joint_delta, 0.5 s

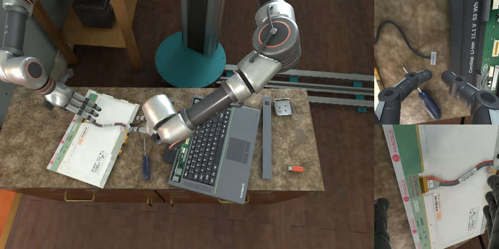R joints 82 12 -105 38 -63 69 98, 701 -66 723, -6 30 -95, -19 93 31, 126, tips 0 -76 145, 23 74 147, 0 74 146, -23 74 146. L joints 91 35 -117 70 -75 63 125, 634 243 712, 1 -9 -100, -9 99 -9, 12, tips 0 16 145, 23 -103 129, 0 -14 147, -23 -102 129. Torso joints 558. Base. Camera 840 472 1568, -32 -19 -93, -50 87 -1

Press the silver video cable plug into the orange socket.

R483479500460503497481500t500500500i500500500m500500500r500500500 L475480500477493481493501t500500500i500500500m500500500r500500500 B500500500
